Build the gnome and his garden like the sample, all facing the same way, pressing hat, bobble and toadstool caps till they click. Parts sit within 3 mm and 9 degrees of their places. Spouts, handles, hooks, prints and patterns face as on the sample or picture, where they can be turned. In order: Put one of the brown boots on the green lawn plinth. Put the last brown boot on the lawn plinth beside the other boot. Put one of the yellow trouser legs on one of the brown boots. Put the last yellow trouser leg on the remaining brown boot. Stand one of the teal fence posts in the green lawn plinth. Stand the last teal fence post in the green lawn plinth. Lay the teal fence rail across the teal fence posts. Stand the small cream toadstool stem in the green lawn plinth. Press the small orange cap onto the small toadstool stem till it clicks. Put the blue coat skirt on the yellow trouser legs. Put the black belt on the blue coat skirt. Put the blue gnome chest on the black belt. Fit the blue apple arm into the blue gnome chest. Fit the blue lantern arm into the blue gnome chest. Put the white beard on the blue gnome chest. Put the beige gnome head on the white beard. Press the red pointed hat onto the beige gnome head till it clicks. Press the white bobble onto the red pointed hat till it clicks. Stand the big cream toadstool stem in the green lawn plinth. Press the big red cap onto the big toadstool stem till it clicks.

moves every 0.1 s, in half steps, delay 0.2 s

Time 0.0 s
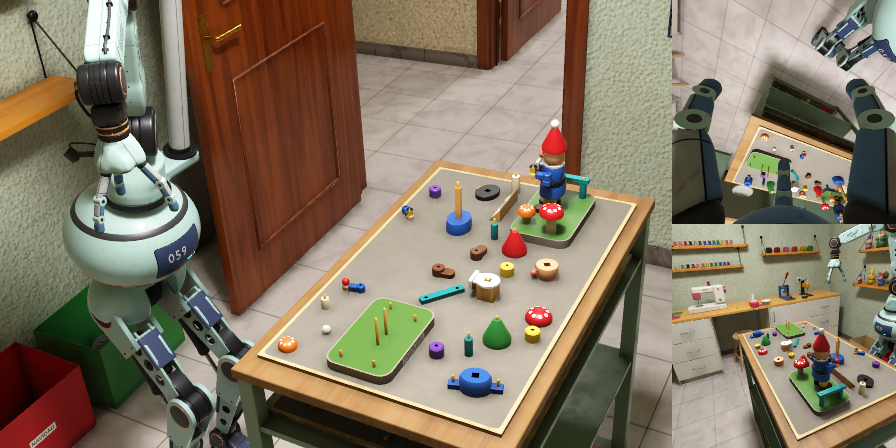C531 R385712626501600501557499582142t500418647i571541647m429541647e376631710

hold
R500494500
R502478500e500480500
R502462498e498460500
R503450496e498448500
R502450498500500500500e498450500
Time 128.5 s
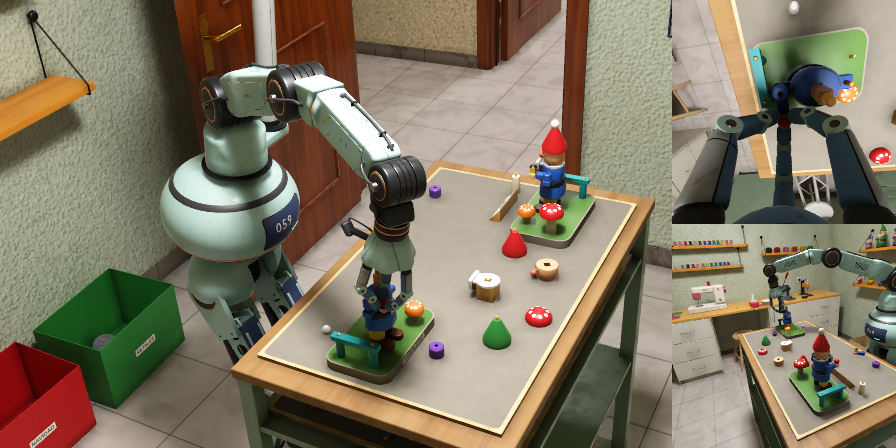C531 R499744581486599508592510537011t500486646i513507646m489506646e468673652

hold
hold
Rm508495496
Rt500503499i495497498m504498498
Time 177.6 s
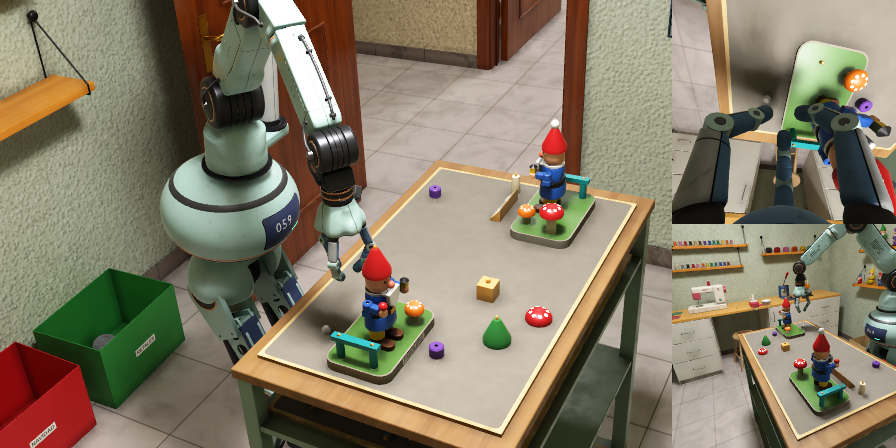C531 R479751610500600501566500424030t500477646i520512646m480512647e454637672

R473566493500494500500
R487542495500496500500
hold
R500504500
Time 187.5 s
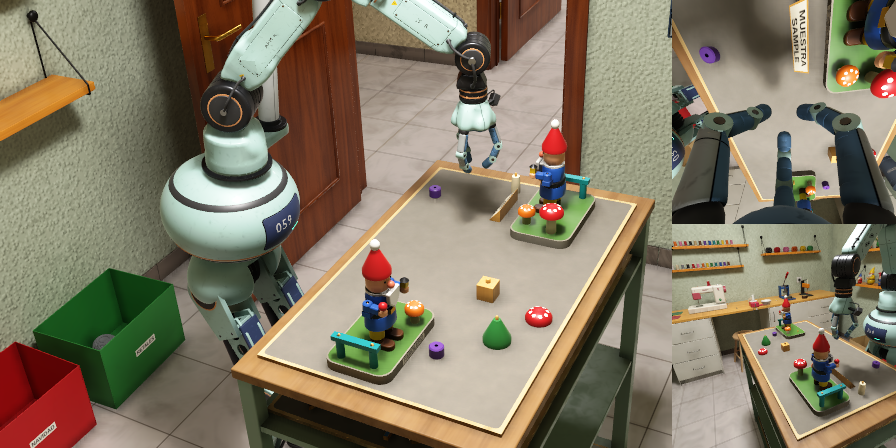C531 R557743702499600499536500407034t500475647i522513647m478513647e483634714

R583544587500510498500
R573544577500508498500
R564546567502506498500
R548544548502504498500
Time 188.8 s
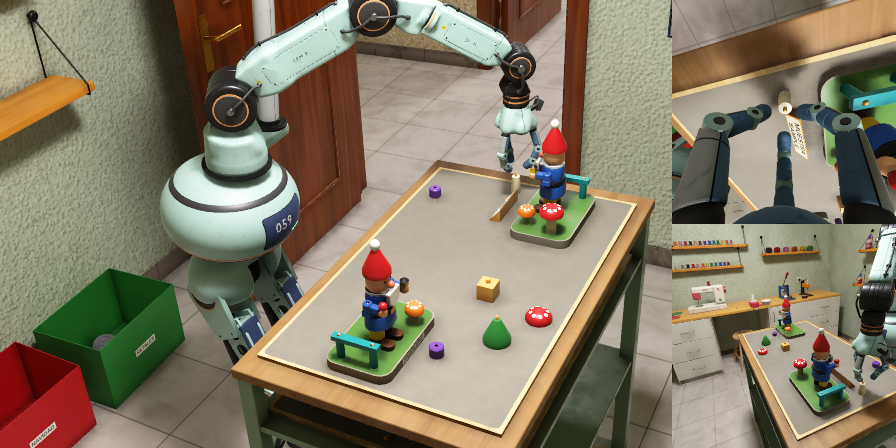C531 R584761731499600500526501403034t500475647i522513647m478513647e506660728

R502546498
R500538500
R500530500
R500522500
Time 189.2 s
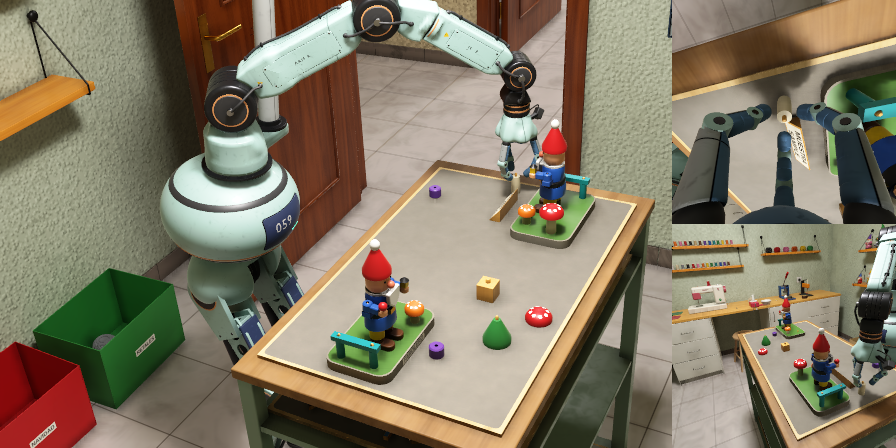C531 R584767730499600500526501403034t500475647i522513647m478513647e508663728

R500512500
hold
hold
Rt500507500i494496500m506496500
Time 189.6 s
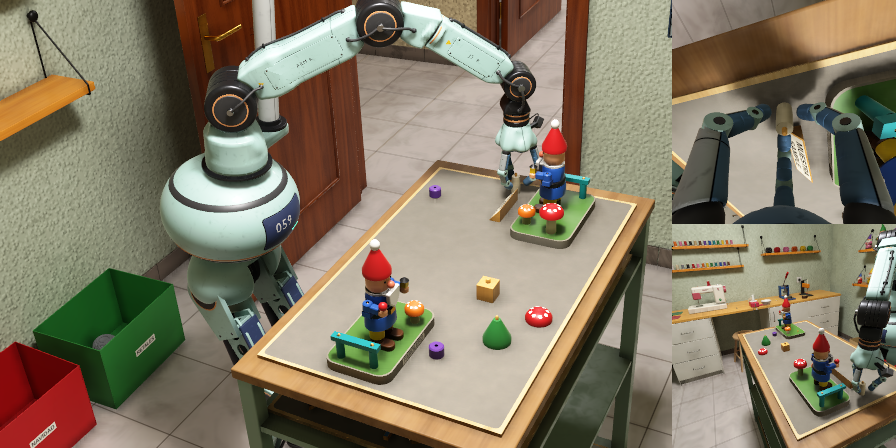C531 R584772730499600500526501403034t500475647i522513647m478513647e510666728

Rt500513500i489493500m511493500
Rt500504499i497498499m503498499
Rt500506497i492495496m508495496
Rt500509495i488493493m512493493
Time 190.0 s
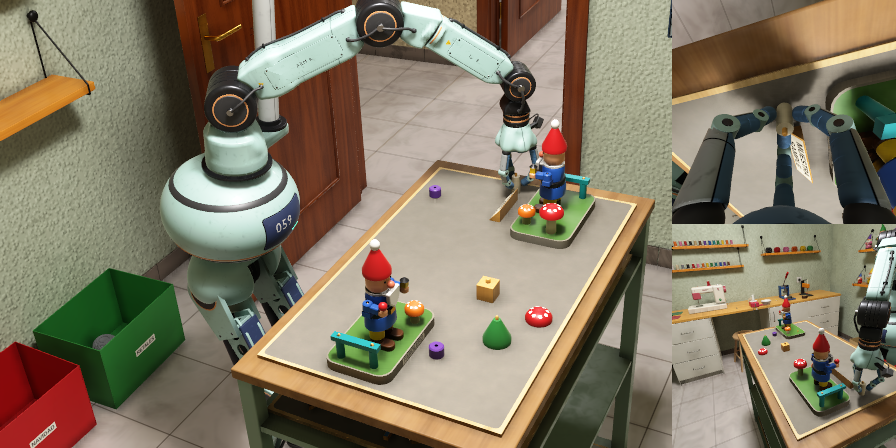C531 R584772730499600500526501403019t500483647i515509647m484509647e510666728

Rt500511496i485492493m515492493
hold
Rt500510496
Rm513492493
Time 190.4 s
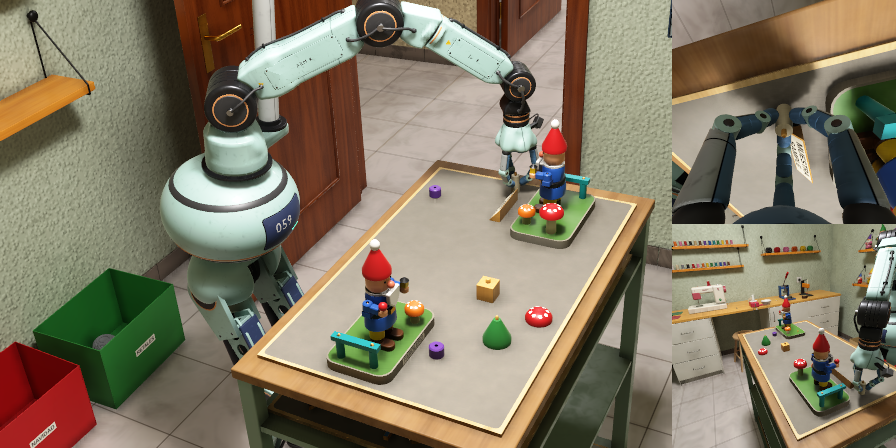C531 R584772730499600500526501403015t500485646i514507646m486508646e510666728

hold
hold
R500474498
R497446495
R481426484
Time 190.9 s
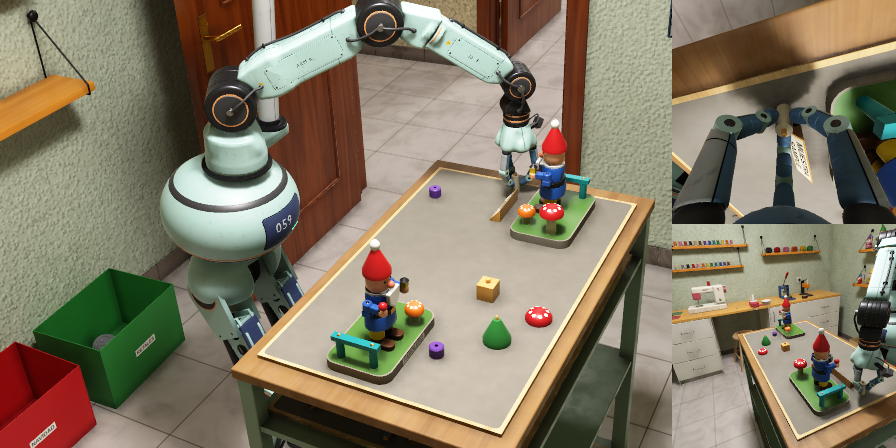C531 R584772730499600500526501403015t500485646i514508646m486508646e510666728

R463420468
R443428448
R423448432
R412468420
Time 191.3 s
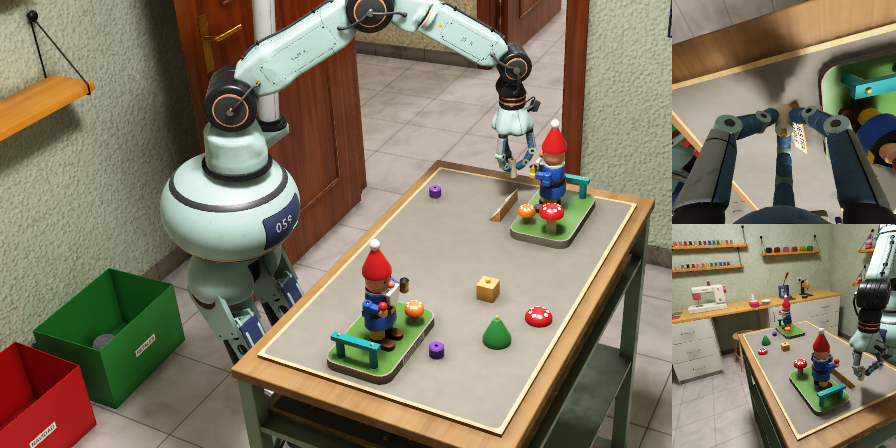C531 R580758727500600500526500403015t500485646i514507646m486508646e503655726

R410486417
R410498415
R409504413500502502500
R412506410
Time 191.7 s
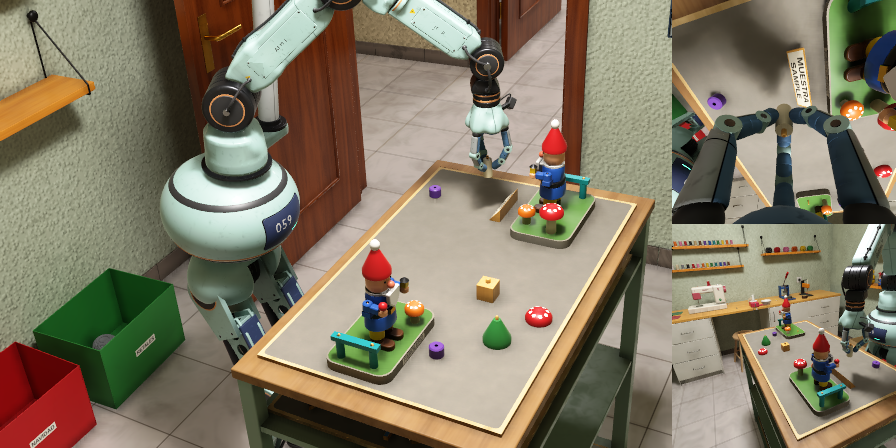C531 R562750711500600501526501403015t500485646i513507646m486508646e491640718

R414506406
R419508405500500500500
R423508404
R428506398
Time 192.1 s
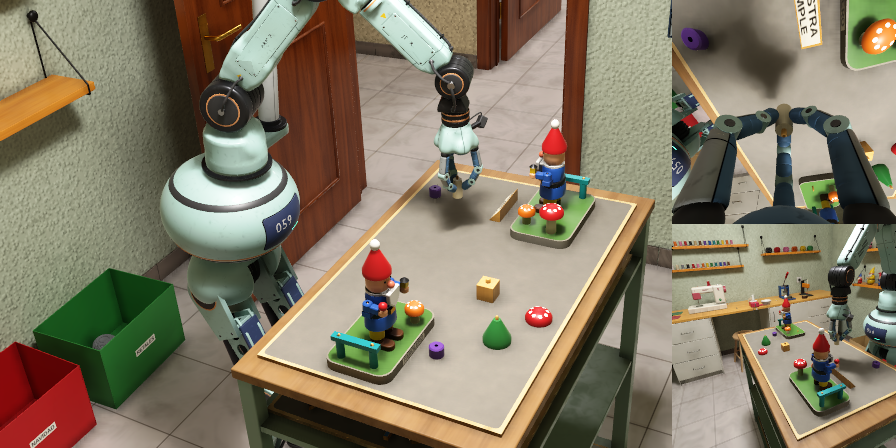C531 R543751691500600501525501403015t500485646i513507646m486508646e480632709

R433506395500502502500
R437508392
R441508393
R444508389500500500500
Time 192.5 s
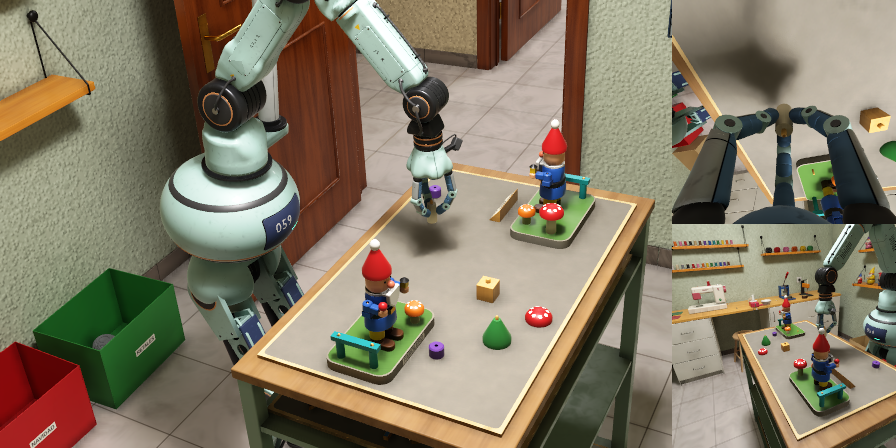C531 R527753669501600502525502403015t500485646i513507646m486508646e473631700

R449508386
R451508385
R450510389
R455516398
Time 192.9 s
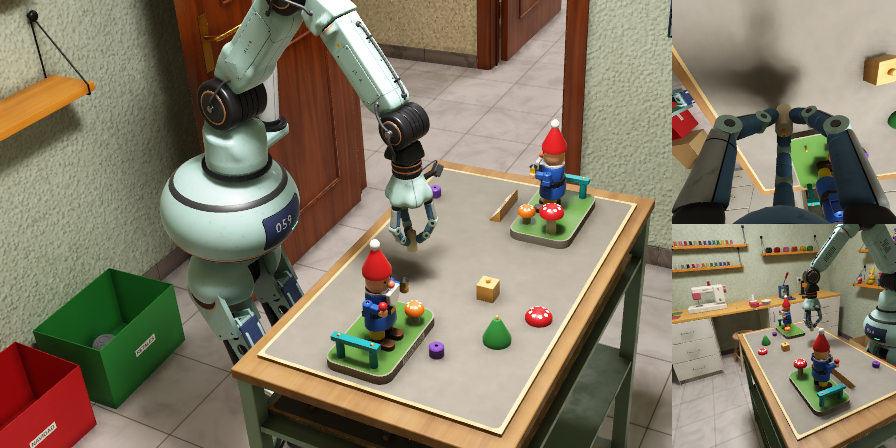C531 R515754645501600503525502403015t500485646i513507646m486508646e469634688

R462520411
R472522434498502500500
R482524458
R492516480
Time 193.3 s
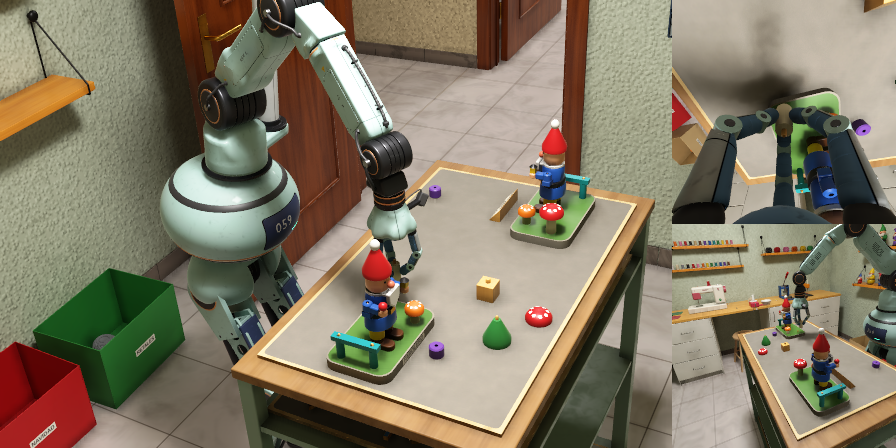C531 R506758623501600503525502403015t500485646i513507646m486508646e467640676

hold
hold
hold
hold
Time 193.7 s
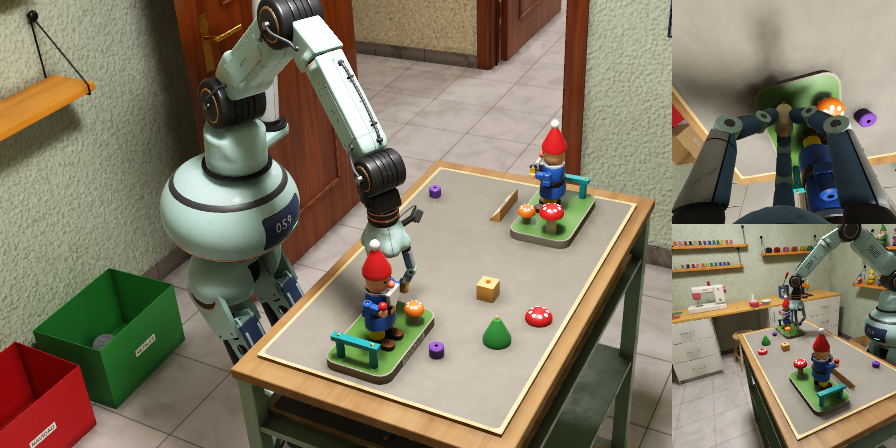C531 R503761617501600502524502403015t500485646i513507646m486508646e467644672

hold
R500502500
R498506500
R498510502
R500512502
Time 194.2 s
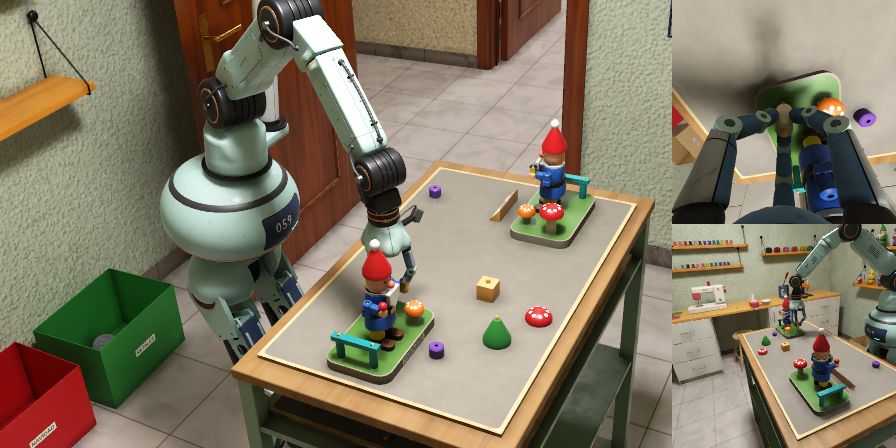C531 R503761617501600502524502403015t500485646i513507646m486508646e467644672

R500512500
R500512500
R500512500
R500512502
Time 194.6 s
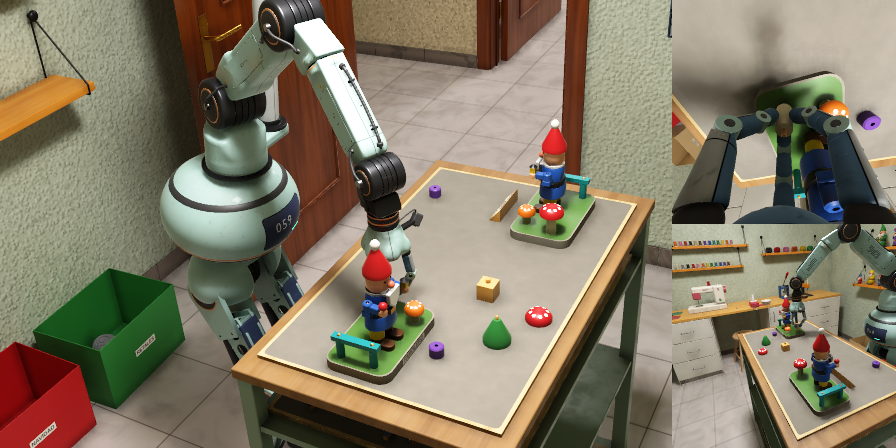C531 R503764617501600502524502403015t500485646i513507646m486508646e467645671

R500512500
R500512500
R500510500
R500508500
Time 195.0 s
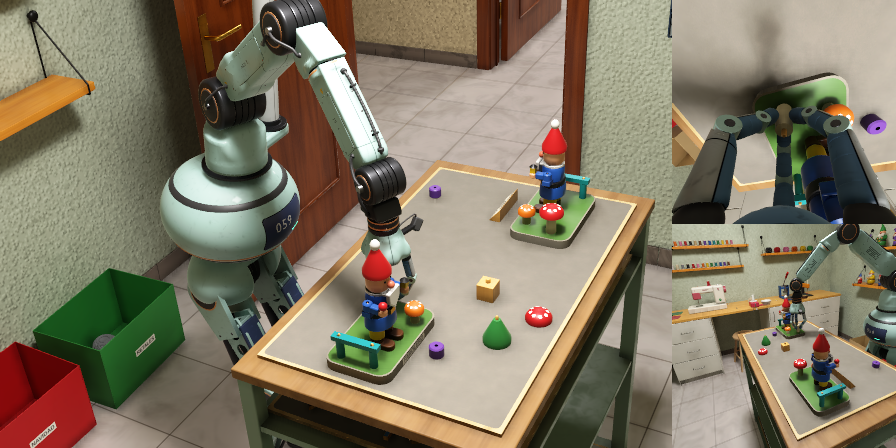C531 R503766617501600502524502403015t500485646i513507646m486508646e468646670

hold
R500502500
hold
hold
Rt500506497i492496496m507496496
R500500500t500501500i499500500m501500500
Rt500498500i502501500m498501500
Rt500496500i503502500m497502500
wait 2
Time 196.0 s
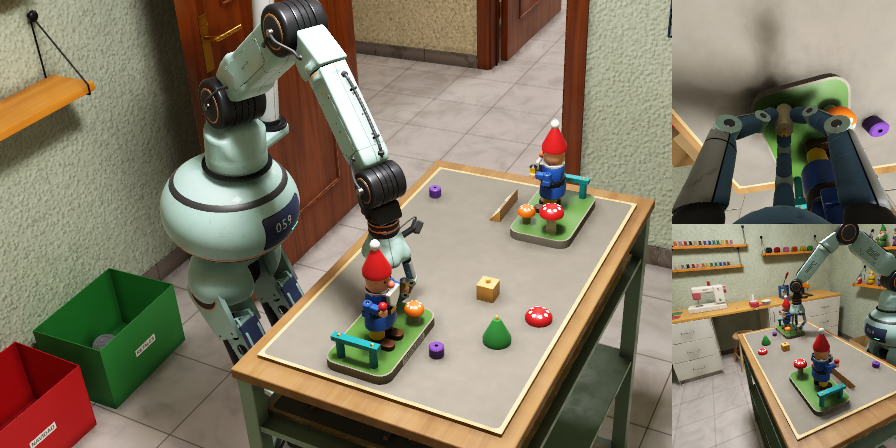C531 R503768617501600502524502403018t500484646i515508647m485509647e468647670

Rt500499500i501501500
Rt500499500i501501500m499500500
R500494500
R500474500
R500448500500498500500i501500500
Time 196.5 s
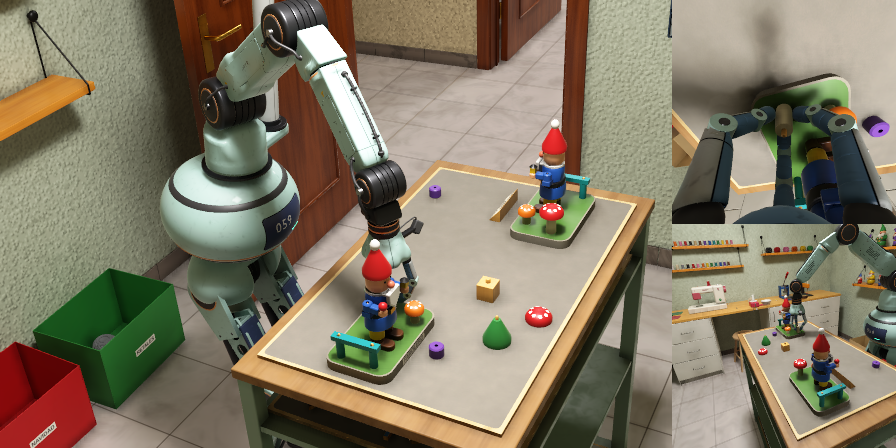C531 R503768617501600502524502403024t500480646i517510646m483510646e468647670

R506418503498488500500t500499500
R514400511496476499500t500493500i506503500m494504500
R534408523494468497500t500482500i516509500m484510500
R554430537494464497500t500483500i515509500
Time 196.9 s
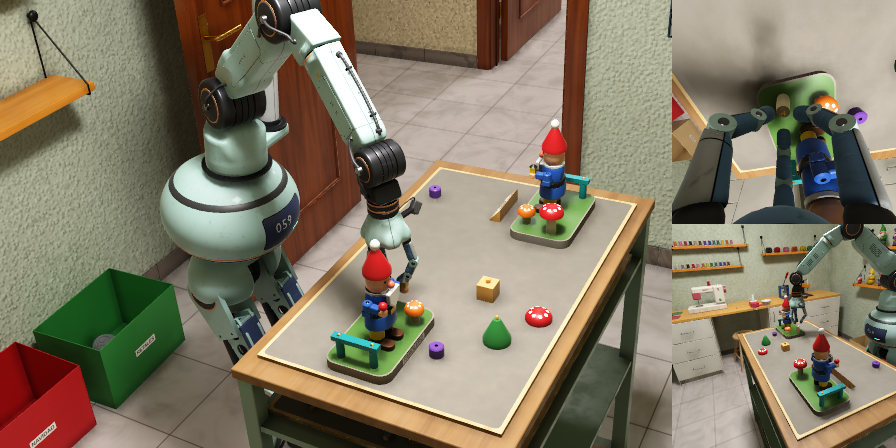C531 R504754617502600501529501404026t500479646i518510646m482510646e466641674

R577466554492458498500t500489500m489506500
R596496563492452498500
R604520561490448498500
R608532551488446498500
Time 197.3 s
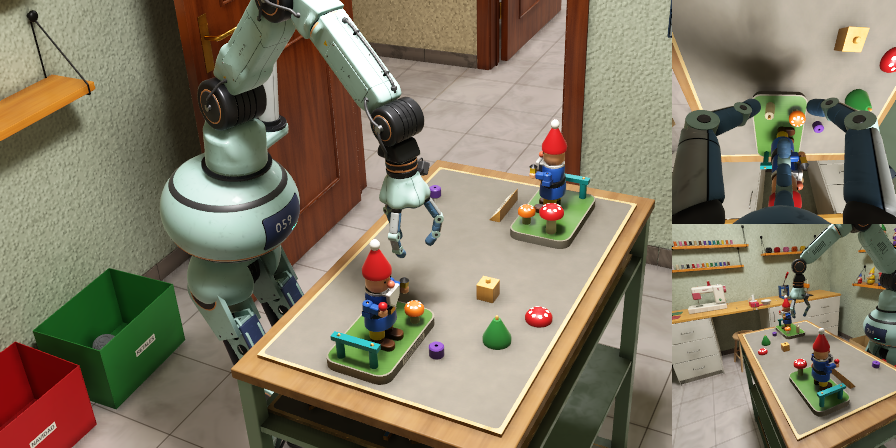C531 R517742627504600496556495417061t500461646i533519646m467519647e466634684

R611540528488444498500
R612544499488444500500
R606544466488446500500
R600542438488446500500
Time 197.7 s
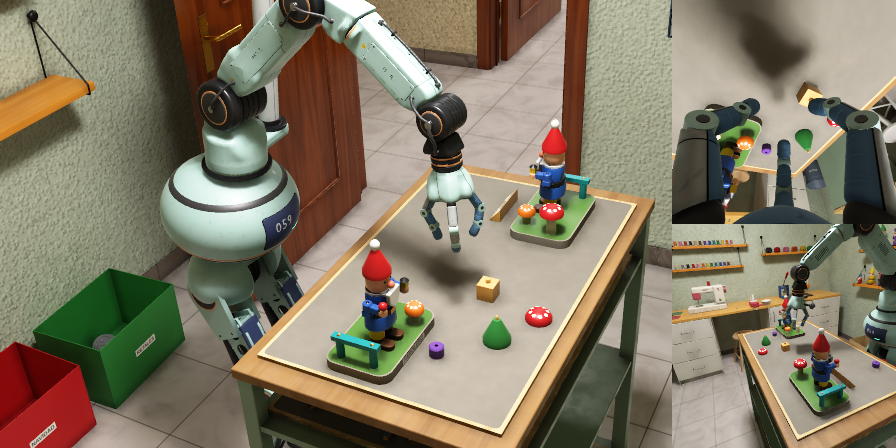C531 R540749635507599490584489447063t500461646i534520646m466520646e477640687

R587540419485450501500
R577538409485454501500
R568536411488462500500
R558538422490470500500
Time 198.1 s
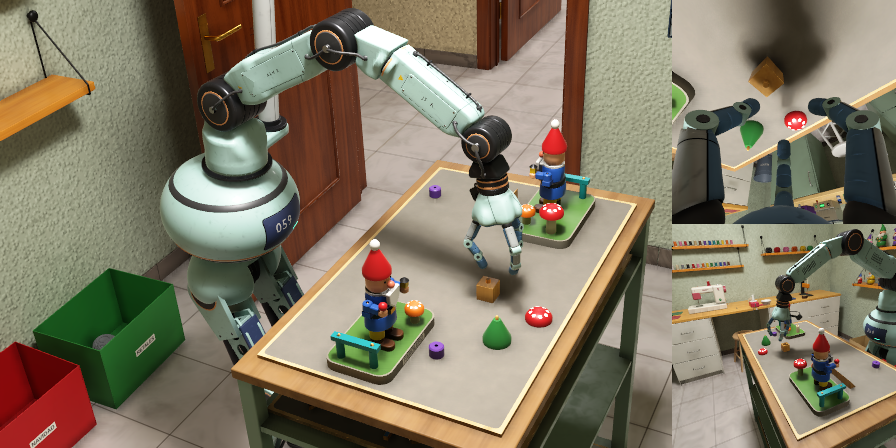C531 R561758622510598485598487484063t500461646i534520646m466520646e490659680

R539540446494480501500
R520538469496490499500
R507524485496496497500
hold
